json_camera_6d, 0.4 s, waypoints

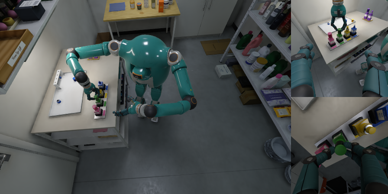R -394 -2 1063, 6 52 85, 45 -77 45, 20, tips 0 -18 145, 12 18 146, -12 19 146. L -148 53 887, -75 -10 66, 53 -70 49, 126, tips 0 75 145, 12 -74 147, -12 -74 147. Base. Camera 1874, -5 -52 -85
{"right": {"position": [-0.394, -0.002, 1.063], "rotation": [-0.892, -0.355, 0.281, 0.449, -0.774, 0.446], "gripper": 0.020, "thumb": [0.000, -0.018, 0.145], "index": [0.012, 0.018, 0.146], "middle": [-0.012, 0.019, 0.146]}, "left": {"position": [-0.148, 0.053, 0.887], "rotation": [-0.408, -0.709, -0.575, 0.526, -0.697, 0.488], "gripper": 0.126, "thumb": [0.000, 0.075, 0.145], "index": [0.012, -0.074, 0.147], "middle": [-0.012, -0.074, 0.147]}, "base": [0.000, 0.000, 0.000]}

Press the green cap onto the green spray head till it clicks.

{"right": {"position": [-0.393, 0.002, 1.069], "rotation": [-0.892, -0.355, 0.281, 0.449, -0.774, 0.447], "gripper": 0.005, "thumb": [0.000, 0.008, 0.132], "index": [0.012, -0.004, 0.137], "middle": [-0.012, -0.003, 0.137]}, "left": {"position": [-0.148, 0.053, 0.887], "rotation": [-0.408, -0.709, -0.575, 0.526, -0.697, 0.487], "gripper": 0.126, "thumb": [0.000, 0.075, 0.145], "index": [0.012, -0.074, 0.147], "middle": [-0.012, -0.074, 0.147]}, "base": [0.000, 0.000, 0.000]}
